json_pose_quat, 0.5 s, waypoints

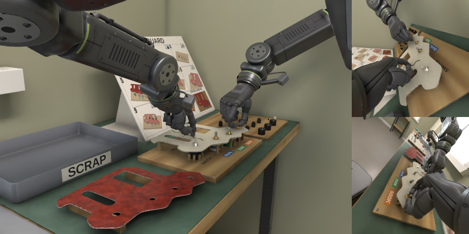R 465 -124 31, -1 6 -100, -12 99 6, 3, tips 15 28 90, 15 51 90, 6 36 59, -8 34 53, -18 33 48. L 473 58 35, 14 0 -99, -38 92 -5, 0, tips 27 -66 80, 24 -92 102, 5 -33 54, -8 -32 50, -19 -32 46. Base. Camera -68 461 273, 78 -57 -26, -59 -81 1
{"right": {"position": [0.465, -0.124, 0.031], "rotation": [0.003, 0.059, -0.998, -0.030], "gripper": 0.003, "thumb": [0.015, 0.028, 0.090], "index": [0.015, 0.051, 0.090], "middle": [0.006, 0.036, 0.059], "ring": [-0.008, 0.034, 0.053], "little": [-0.018, 0.033, 0.048]}, "left": {"position": [0.473, 0.058, 0.035], "rotation": [0.071, -0.196, 0.978, -0.013], "gripper": 0.000, "thumb": [0.027, -0.066, 0.080], "index": [0.024, -0.092, 0.102], "middle": [0.005, -0.033, 0.054], "ring": [-0.008, -0.032, 0.050], "little": [-0.019, -0.032, 0.046]}, "base": [0.000, 0.000, 0.000]}

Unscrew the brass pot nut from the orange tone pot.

{"right": {"position": [0.464, -0.122, 0.029], "rotation": [0.018, 0.491, -0.870, -0.033], "gripper": 0.001, "thumb": [0.014, 0.029, 0.089], "index": [0.015, 0.050, 0.090], "middle": [0.006, 0.036, 0.057], "ring": [-0.008, 0.033, 0.053], "little": [-0.017, 0.033, 0.047]}, "left": {"position": [0.473, 0.063, 0.024], "rotation": [0.069, -0.193, 0.979, 0.013], "index": [0.024, -0.072, 0.106], "ring": [-0.008, -0.032, 0.049], "little": [-0.018, -0.032, 0.046]}}
